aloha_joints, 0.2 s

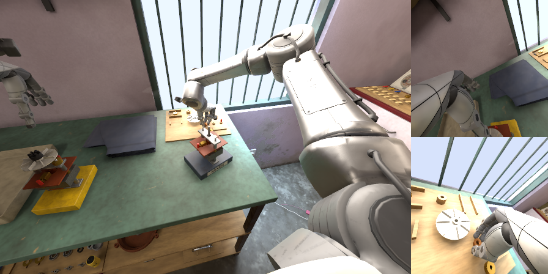R joints 98 55 -111 79 -106 73 -71, 712 -337 27, 1 -1 -100, 50 -87 2, 16, tips 16 34 135, 26 65 136, 7 67 136, -11 43 72. L joints 77 57 -44 115 66 -99 66, 658 190 275, 0 0 -100, -100 0 0, 104, tips 9 10 133, 25 -112 135, 6 -113 135, -11 -113 131. Torso joints 629. Base. Head -27 41. Camera 132 -39 496, 67 -35 -65, -46 -89 0
[1.349, 1.003, -0.765, 2.012, 1.161, -1.733, 1.156, 1.00, 0.009, 0.010, 0.133, 0.025, -0.112, 0.135, 0.006, -0.113, 0.135, -0.011, -0.113, 0.131, 1.718, 0.967, -1.946, 1.387, -1.846, 1.266, -1.242, 0.15, 0.016, 0.034, 0.135, 0.026, 0.065, 0.136, 0.007, 0.067, 0.136, -0.011, 0.043, 0.072, 0.629, 0.000, 0.000, 0.000, -0.475, 0.708]

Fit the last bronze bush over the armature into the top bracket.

[1.349, 1.003, -0.765, 2.012, 1.161, -1.733, 1.156, 1.00, 0.009, 0.010, 0.133, 0.025, -0.112, 0.135, 0.006, -0.113, 0.135, -0.011, -0.113, 0.131, 1.718, 0.967, -1.946, 1.387, -1.846, 1.266, -1.241, 0.01, 0.017, 0.040, 0.133, 0.026, 0.065, 0.135, 0.007, 0.065, 0.135, -0.011, 0.043, 0.071, 0.629, 0.000, 0.000, 0.000, -0.475, 0.708]
